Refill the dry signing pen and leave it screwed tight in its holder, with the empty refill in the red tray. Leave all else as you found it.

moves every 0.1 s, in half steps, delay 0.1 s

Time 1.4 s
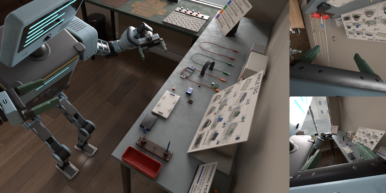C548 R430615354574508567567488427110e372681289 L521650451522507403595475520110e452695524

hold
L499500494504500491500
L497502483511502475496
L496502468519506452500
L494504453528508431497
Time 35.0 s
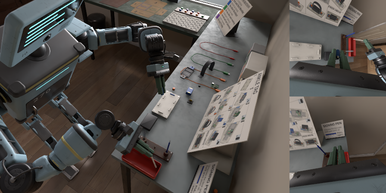C548 R513673326579549463457500410004e409663302 L526659391519575437438459433013e500645497

R476548511505500509500e489520497
R462538517505500513500
R455538521508500518500
R458546519510500522500
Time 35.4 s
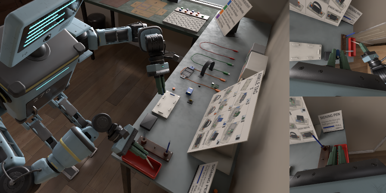C548 R507681329577553464458500409005e407667301 L526659392519575437438459433013e500645497

R465552515509500520500
R470556512509500520500
R475562509509500520500
R481556506508500518500
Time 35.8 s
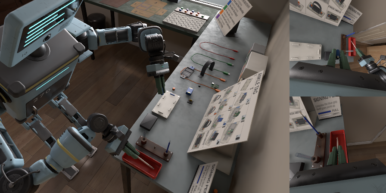C548 R499691333569565468458500409005e404670301 L526659392519575437438459433013e500645497

R485550506507500517500
R491542505506500515500
R497528502504500511500
R498516501504500507511
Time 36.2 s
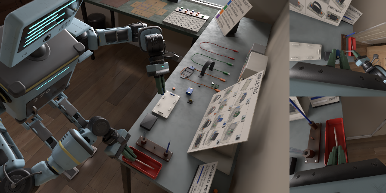C548 R496700334563572471458500409005e404674302 L526659392519575437438459433013e500645497

R500508500502500503500
hold
hold
hold
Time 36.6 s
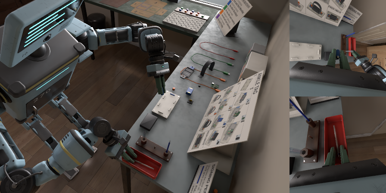C548 R496702334561574472458500409016e404674302 L526659391519575437438459433013e500645497

hold
hold
R500482500
R500462500500500500503
R500436500e512464493
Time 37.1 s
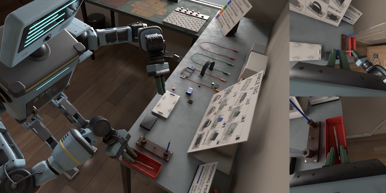C548 R496699334561574472458500409016e404674302 L526659391519575437438459433013e500645497

R503416501500500500505e518454495
R516404504500494500500e526446501
R533408509501488502503
R559422515500480500500
